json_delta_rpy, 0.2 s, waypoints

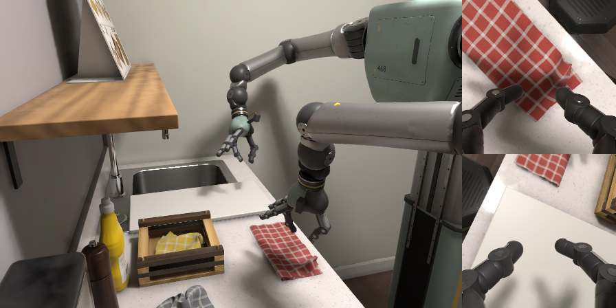R 462 -275 1071, 4 60 -80, 86 38 33, 32, tips 0 -26 145, 23 102 129, 0 24 146, -23 100 132. L 429 105 1007, -4 -22 -97, -64 75 -14, 32, tips 0 26 145, 23 -102 129, 0 -24 147, -23 -103 129. Base. Camera 774 753 1465, -23 -91 -33, -97 25 -1

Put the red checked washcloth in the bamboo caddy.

{"right": {"position": {"x": 1.3, "y": -4.7, "z": 2.9}, "rotation": {"roll": -0.4, "pitch": 0.9, "yaw": 0.6}, "thumb": {"thumb_x": 0.0, "thumb_y": -0.5, "thumb_z": -0.1}, "index": {"index_x": 0.0, "index_y": 0.1, "index_z": -0.2}, "middle": {"middle_x": 0.0, "middle_y": 0.4, "middle_z": -0.1}, "ring": {"ring_x": 0.0, "ring_y": 3.9, "ring_z": -3.9}}, "left": {"position": {"x": 0.4, "y": -0.4, "z": 0.8}, "rotation": {"roll": 0.7, "pitch": 0.3, "yaw": -1.0}, "grip": 0.26, "thumb": {"thumb_x": 0.0, "thumb_y": 0.5, "thumb_z": 0.2}, "index": {"index_x": 0.0, "index_y": 0.2, "index_z": -0.1}, "middle": {"middle_x": 0.0, "middle_y": 0.1, "middle_z": 0.1}, "ring": {"ring_x": 0.0, "ring_y": 0.5, "ring_z": 0.4}}}
